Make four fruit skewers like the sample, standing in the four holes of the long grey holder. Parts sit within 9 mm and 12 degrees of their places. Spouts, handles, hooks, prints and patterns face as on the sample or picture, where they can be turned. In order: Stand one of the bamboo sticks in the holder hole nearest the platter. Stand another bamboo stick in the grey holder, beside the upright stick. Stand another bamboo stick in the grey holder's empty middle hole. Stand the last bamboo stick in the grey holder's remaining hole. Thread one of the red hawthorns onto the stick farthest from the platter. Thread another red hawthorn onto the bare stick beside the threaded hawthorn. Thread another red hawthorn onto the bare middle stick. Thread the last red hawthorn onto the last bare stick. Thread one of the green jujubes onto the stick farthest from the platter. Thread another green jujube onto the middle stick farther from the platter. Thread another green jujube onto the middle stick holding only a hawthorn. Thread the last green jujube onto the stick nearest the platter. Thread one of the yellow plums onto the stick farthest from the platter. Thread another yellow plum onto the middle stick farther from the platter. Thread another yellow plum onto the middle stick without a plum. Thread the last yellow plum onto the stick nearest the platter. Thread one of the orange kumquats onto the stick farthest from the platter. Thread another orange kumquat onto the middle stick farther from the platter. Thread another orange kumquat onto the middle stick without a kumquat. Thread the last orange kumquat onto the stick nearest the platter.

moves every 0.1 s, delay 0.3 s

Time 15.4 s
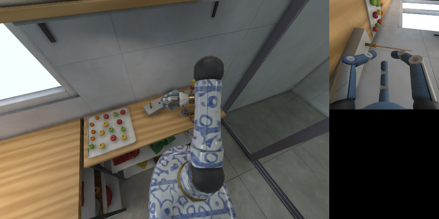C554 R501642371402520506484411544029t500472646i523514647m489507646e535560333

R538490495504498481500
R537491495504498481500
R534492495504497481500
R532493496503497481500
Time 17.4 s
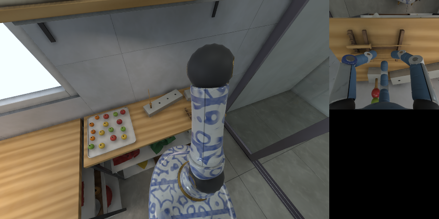C554 R556655366491599511402489514029t500472646i523514647m489507646e524540309

R500508498
R501517496
R501523497
R500524499
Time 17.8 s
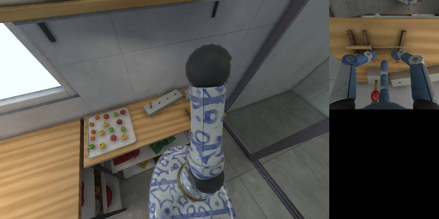C554 R555656367492599511401491513029t500472646i523514647m489507646e524541310

R499519500
R499513501
R499507500
hold
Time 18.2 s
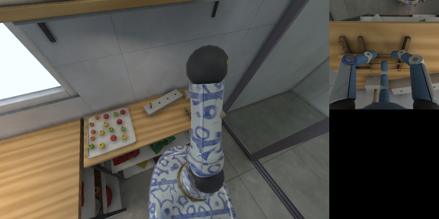C554 R556666365492599511401491513029t500472646i523514647m489507646e525544315

R500500500
hold
hold
hold
Rt500505501i497498501m503498500
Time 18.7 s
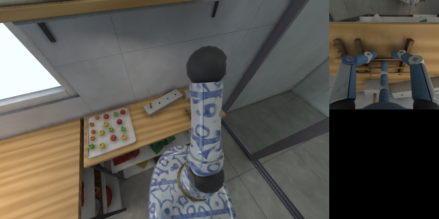C554 R555669366492599511401490513029t500472646i523514647m489507646e526545317

hold
Rt500506500i496498500m503498500
Ri495497499m504497499
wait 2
Rm503498499
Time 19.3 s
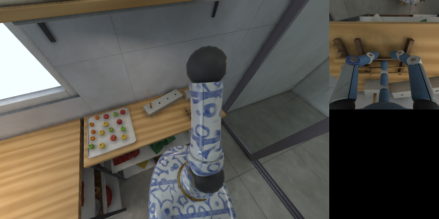C554 R555669366492599511401490513022t500477647i520512648m492505646e526545317

Ri497498499m504498498
Ri496498499m505497497
Ri495498499m506497497
Rt500501500i495500499m506497497
Rt500502499m506498496
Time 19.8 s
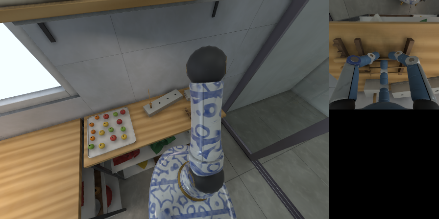C554 R555669366492599511401490513016t500479647i518509647m494503646e526545317

hold
R500499501501501500500
hold
hold
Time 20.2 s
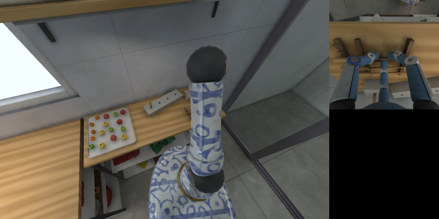C554 R555669366492599511401490513015t500479647i516508647m494503646e526545317

R499500501
R498499500
R496497498
R495495498
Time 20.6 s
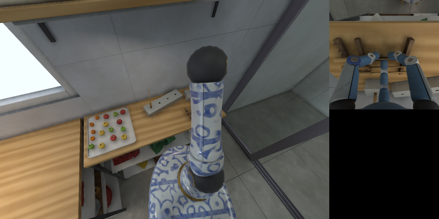C554 R555669366492599512401490514014t500479646i516508647m495503645e526545317

R496494498
R498496499
R499498500
hold
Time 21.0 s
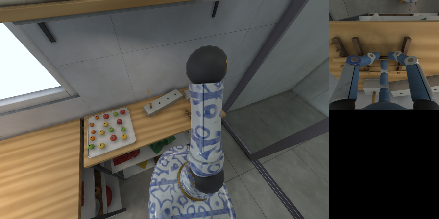C554 R554668365492599512401490514014t500479646i516509647m495503645e525544316

hold
R500490499e495497495
R498480500499500502500
R493473502499501508500
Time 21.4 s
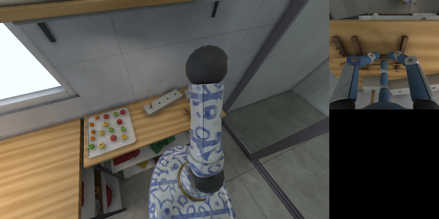C554 R553667365492599512401490514014t500479646i516509647m495503645e525544314

R488470505499502513500
R485471506498503517500
R483473506498503518500
R483475507498503519500
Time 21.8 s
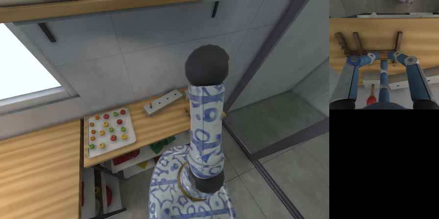C554 R552659366487599512402486515014t500479646i516509647m495503645e524541311

R481476507498504519500
R480478508498504519500
R479479508498503519500
R480480509498503519500e505506510
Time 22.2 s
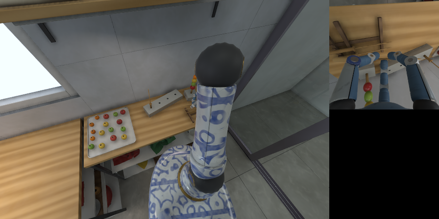C554 R544647368463592510410462520014t500479646i516509647m495503645e529540309

R479482510498503519500
R477484510498503519500
R475486510498504519500
R474489510497504519500
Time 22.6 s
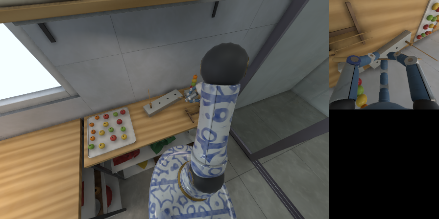C554 R534637372440579509425440527014t500479646i516509647m495503645e532541311

R473493511497503519500
R472497511497503519500
R471500510496502519500
R472503508496502519500
